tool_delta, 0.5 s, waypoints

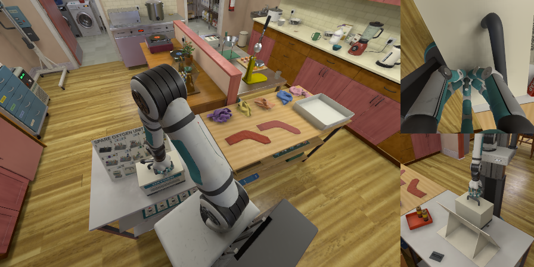R -207 824 397, 0 100 0, 76 0 65, 19, tips 0 -18 146, 16 -5 146, 9 14 146, -11 14 146, -18 -6 146. Base. Camera 1018, 0 77 64, 100 0 0

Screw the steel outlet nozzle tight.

R499500501500500621485t500516490i482507489m486483486r514482487l521506487 B500500500
